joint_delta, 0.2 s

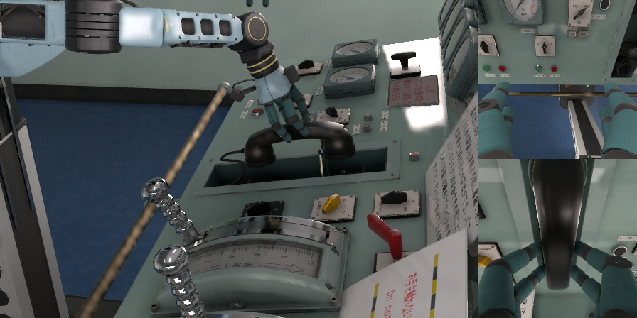R joints 92 12 -109 64 -102 59 149, 650 -51 991, 43 1 -90, -1 100 1, 31, tips 19 -22 130, 19 25 131, -19 23 131, -19 -22 131. L joints 113 44 -100 81 -74 99 -53, 532 251 1183, 0 0 -100, 0 -100 0, 112, tips 19 66 131, 19 -66 131, -19 -66 131, -19 66 131. Torso joints 780. Camera 837 -1268 1590, -22 85 -47, 97 22 -6

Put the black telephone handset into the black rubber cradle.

R472485492467489476494485t500529487i500457475m500461478r500541476 L500501500502500500501500
